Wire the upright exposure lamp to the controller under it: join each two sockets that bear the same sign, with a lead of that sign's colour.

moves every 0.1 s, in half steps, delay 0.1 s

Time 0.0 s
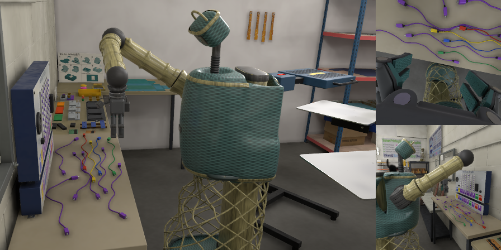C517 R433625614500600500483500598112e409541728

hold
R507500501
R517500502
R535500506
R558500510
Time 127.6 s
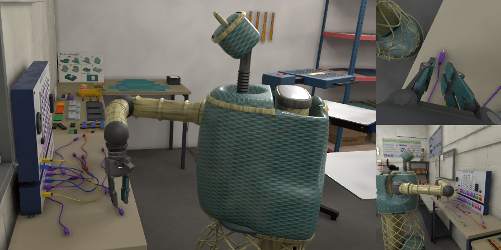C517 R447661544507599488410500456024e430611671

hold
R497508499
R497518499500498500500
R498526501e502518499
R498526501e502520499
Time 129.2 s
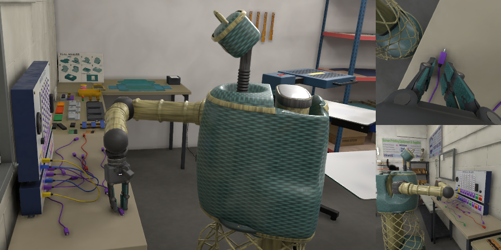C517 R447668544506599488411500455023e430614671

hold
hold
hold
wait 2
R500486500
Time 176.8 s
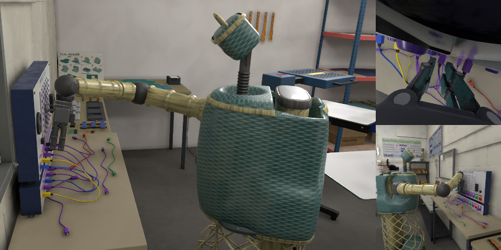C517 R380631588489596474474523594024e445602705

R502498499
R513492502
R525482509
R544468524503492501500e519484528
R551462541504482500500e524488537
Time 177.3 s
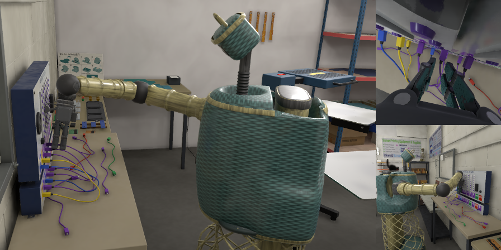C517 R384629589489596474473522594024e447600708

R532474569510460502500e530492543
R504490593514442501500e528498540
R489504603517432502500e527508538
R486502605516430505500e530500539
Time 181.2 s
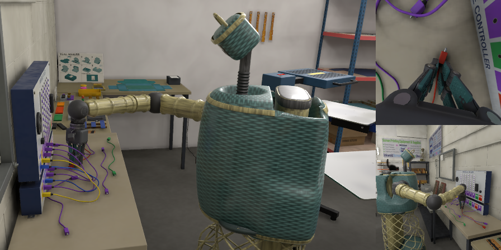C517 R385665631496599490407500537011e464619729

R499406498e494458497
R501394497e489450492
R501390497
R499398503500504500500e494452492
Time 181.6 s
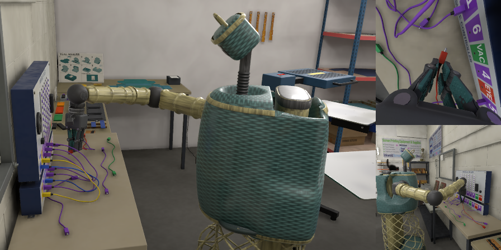C517 R385643631496599490407500537011e462607728

R494430523500524500500e508468507
R490472546500546500500e519486519
R489518560500558500500e529504530
R486548564500564500500e534518534
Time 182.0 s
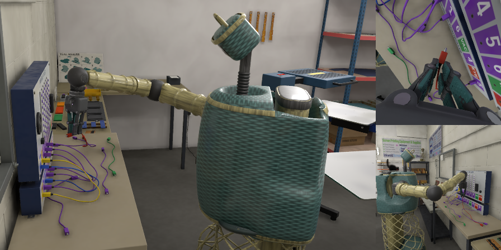C517 R384631636494599490415500552011e464603730

R485566562500564500500
R483564561500564500500e527526526
R479564559500562500500e519528519
R474564550501556502500e512528510
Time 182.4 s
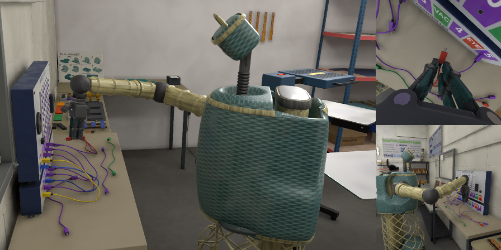C517 R380645651490599494453500588011e471609737

R465556528503538501500
R460544505501518502500
R467530493
R480518492
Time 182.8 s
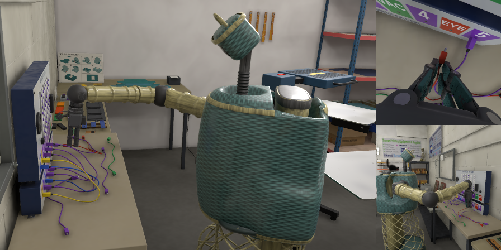C517 R372656656489599497475500597011e469612735

R491506496
R496502497500500500500
hold
hold
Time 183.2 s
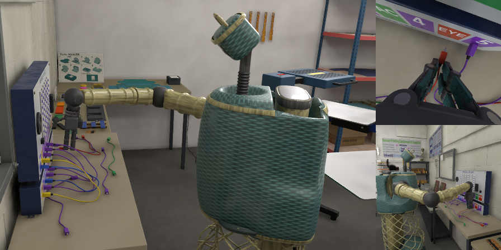C517 R370658655489599497475500597011e469613734

hold
R489498497500498500500
R477498494e486504487
R476500493e482506483
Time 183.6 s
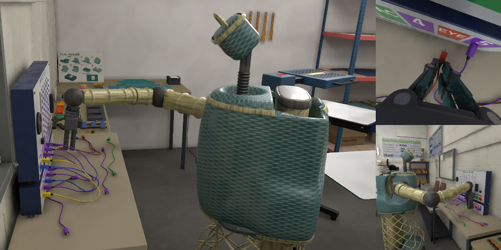C517 R369658655489599497474500597011e467613733

R481500494
R485498497
R489498497
R490500494
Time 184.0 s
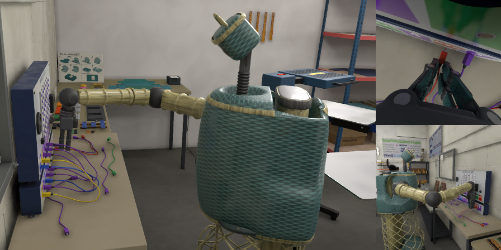C517 R365658654489599497474500597011e465613730

R491500496
R488500495
R485500497499500503500
R482500496
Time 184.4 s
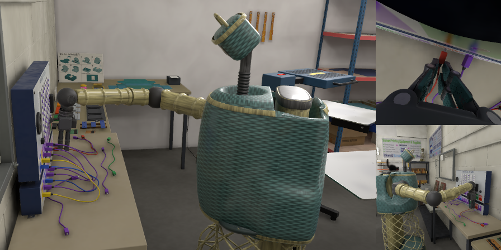C517 R364658654490599497474500597011e464613729

R482502496500500504500
hold
hold
R499502498
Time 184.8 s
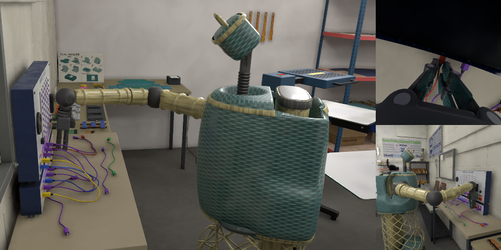C517 R362658653489599497474500597011e463612729

R504502500
R505502502e509508509
R504500500
hold
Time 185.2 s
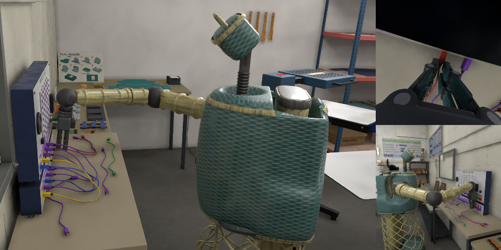C517 R363658653487599497474499597011e464613730

hold
R502498499500500500500
hold
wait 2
R503498501500500500512
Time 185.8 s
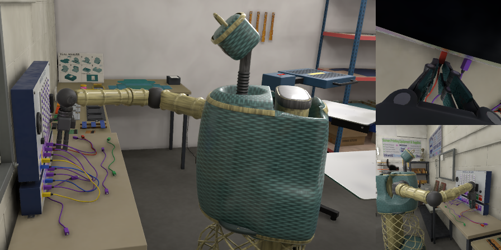C517 R363658653487599497474499597011e464613730

hold
hold
R501500497
R498500496
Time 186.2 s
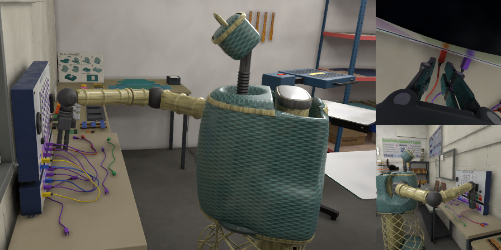C517 R363658654487599497474500597024e464613730

hold
hold
hold
R513492502
R529482507
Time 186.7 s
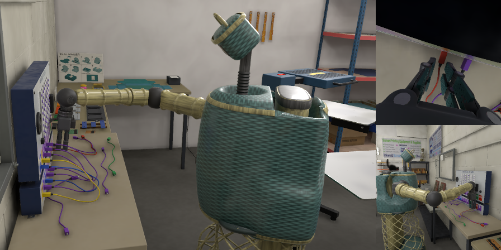C517 R363658653487599497474500597024e464613730

R550464514499506498500e528488528
R565456520499518498500e540488537
R569468524500538500500e543490538
R567486528501556497500e542490537
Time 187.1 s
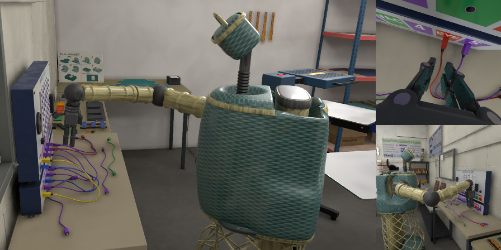C517 R374651657487599498483500599024e472610738

R562498528501566497500e537494532
R559500530499570498500e537496530
R556500529499572498500e538500529
R555500532499572498500e534500525
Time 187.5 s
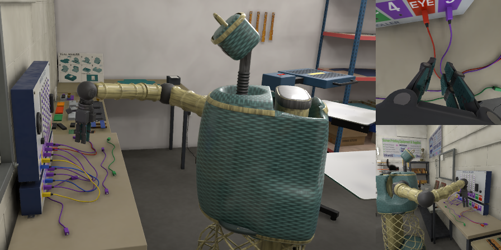C517 R387650663488599504531500595024e481609744

R553502531501570497500e533500523
R550504530501570497500e535502522
R548512531499570498500e535502522
R546524532499568498500e536510521
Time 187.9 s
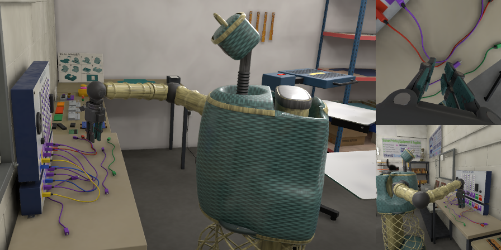C517 R398651670492599509575500566024e489610749

R540536533499560498500e536512521
R532544526499548498500
R520538516499530498500
R509524504500514500500
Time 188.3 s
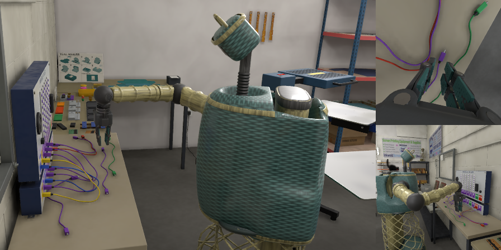C517 R406659676497599510595500531024e495612753

R502514499e503512501
R500508500
hold
hold
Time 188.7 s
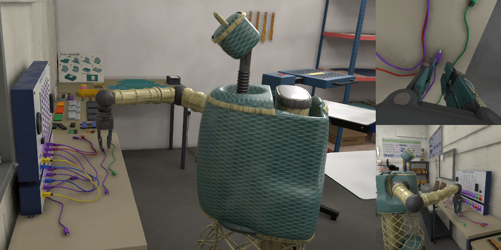C517 R407661677497599510596500528024e496614753

hold
R501498497
hold
hold
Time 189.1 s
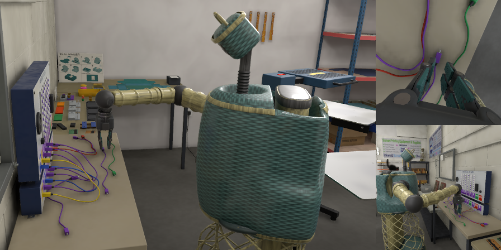C517 R407662677497599510596500528024e496614753

R495506496
R491514491502502499500
R493524490
R495528491
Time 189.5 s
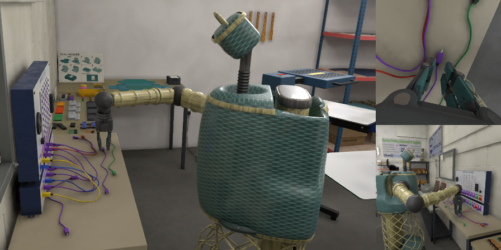C517 R406664675497599511596499527024e494614752

R498522496
R499514498
hold
hold
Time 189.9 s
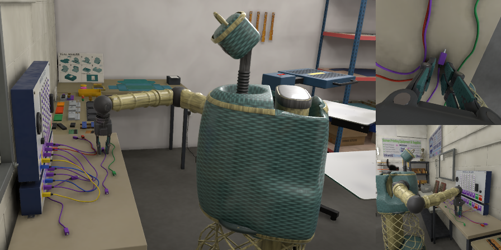C517 R405668675497599511596500527024e494615752

R502500499500500500476
hold
hold
hold
hold
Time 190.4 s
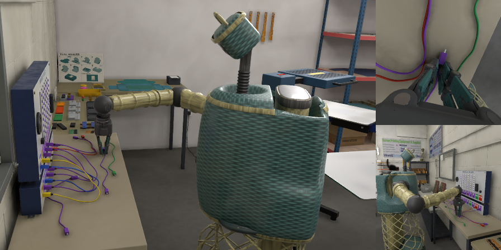C517 R406668675497599511596500527012e494615752

hold
R499486498
R498472496500498500500e497498499
R495450491500490500500e491490496
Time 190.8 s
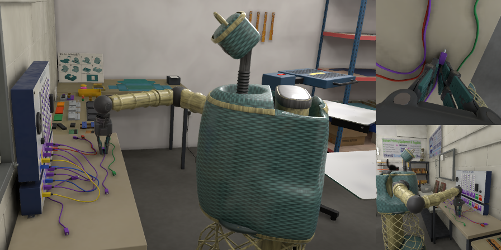C517 R405666675497599511596500527011e493615752

R491434482500478500500e485478492
R482432466500460500500e471472484
R475446452502444499500e461476478
R470468448503436501500e459486474
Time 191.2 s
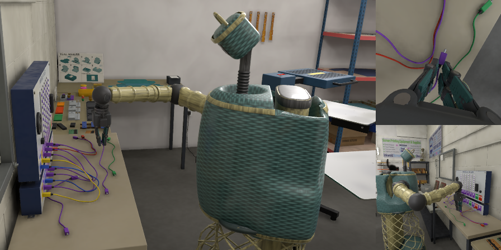C517 R403653670495599510588500548011e488610749

R468480453501434502500e465492478
R469490455498434501500e468500478
R467494452498434501500e467502477
R463498452500434500500e464500474
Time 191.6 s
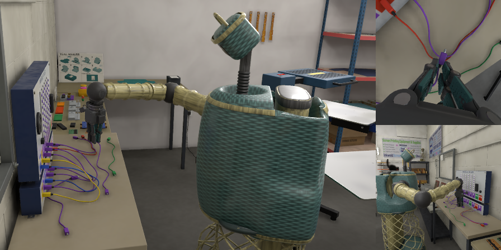C517 R396649660491599507555500584011e480609744

R461498453501434502500e465500473
R463498456501434502500e466500475
R461498457498436501500e465502473
R452506457498440501500e463504468
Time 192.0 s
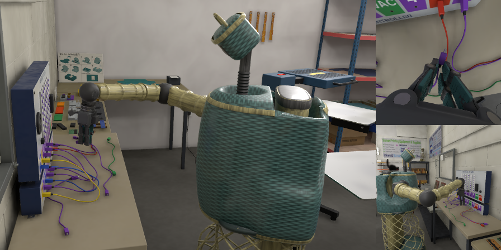C517 R388649650488599502509499600011e472609738

R449518459500446500500e462508466
R450530470501464502500
R456538481499482503500e476522476
R469532489
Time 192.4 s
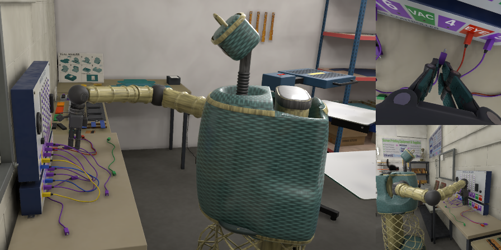C517 R377654643489599498476500597011e465612731

R484522495
R494510497
R496504497
hold
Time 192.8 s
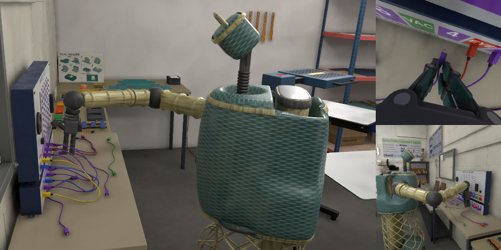C517 R374658642488599497475500597011e464613730

hold
hold
hold
hold
R490500498
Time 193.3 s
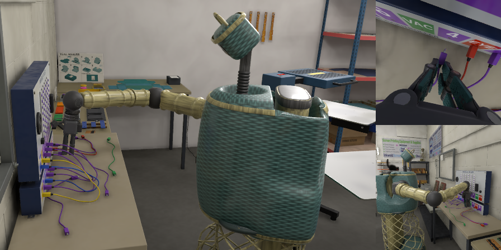C517 R373658641488599497475500597011e464613729

R480500497
R477500494
R478498493
R484498495e489506488
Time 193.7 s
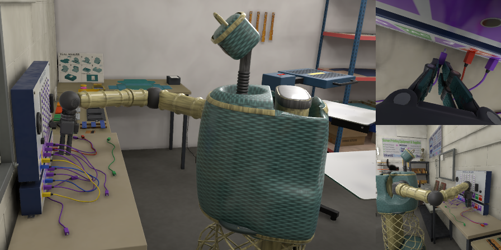C517 R369658641488599497475500597011e461613727

R488500495
R491500496501500502500
R489500497
R487500498
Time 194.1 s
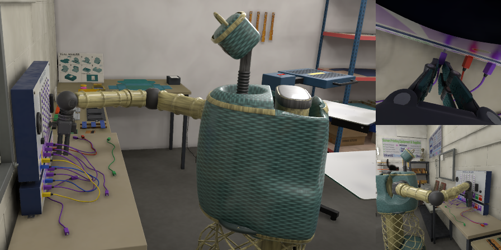C517 R367658640488599497475500597011e460613725

R485500497499500503500
R485500497
R484500495500500504500
R486500496
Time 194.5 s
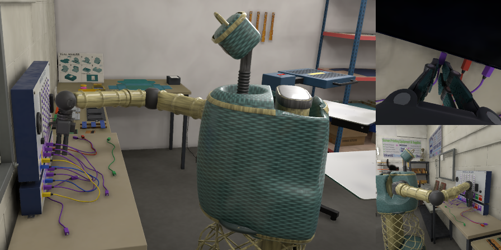C517 R366658640488599497474500597011e459613725

hold
hold
R497502499
R504502500
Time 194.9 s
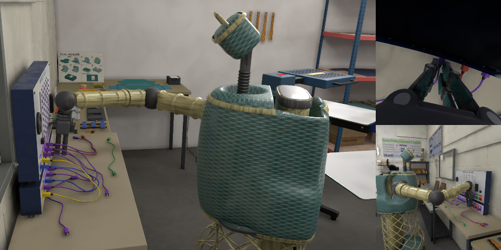C517 R366658640488599497474499597011e459613724

hold
R504500500
R503500501
hold
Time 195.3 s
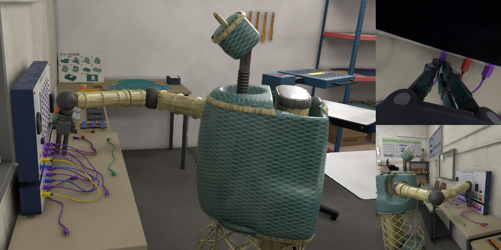C517 R366658640486599497474499597011e460613725

R503500501499500498512
hold
R503500501
hold
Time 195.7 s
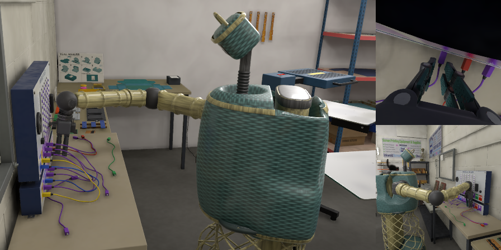C517 R366658640487599496474500597024e460613726

hold
R499498498
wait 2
R502500499
hold
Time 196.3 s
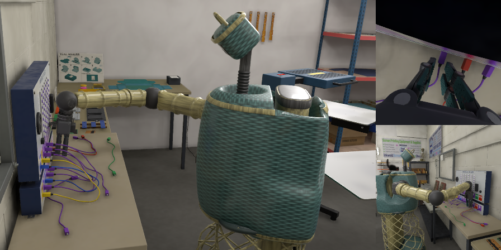C517 R366658640487599497474500597024e460613725

R507492501
R518480504e511498512
R535460506500498500500e517490518
R551444507500492500500e527478529
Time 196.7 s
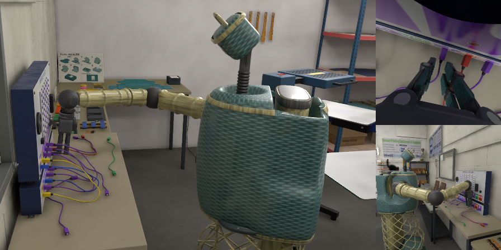C517 R370654641487599497474500597024e462612728

R566430501500476500500e529472530
R576426494502458499500
R576426485501444497500e527470524
R575432478501438497500e521476518
